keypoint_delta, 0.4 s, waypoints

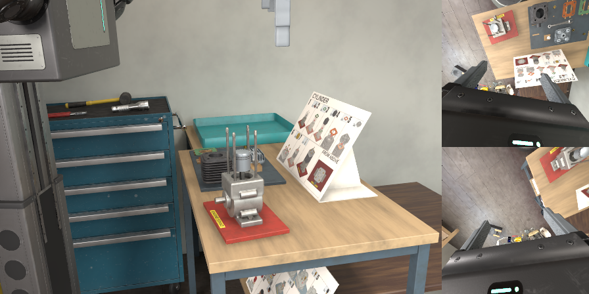R 98 21 680, 0 100 0, 12 0 99, 110. L 131 -48 1150, -2 100 -4, 24 4 97, 110. Base. Camera 518, -1 29 96, 100 4 0

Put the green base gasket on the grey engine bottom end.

R500500500 L523541530530514448437480497 B500500500
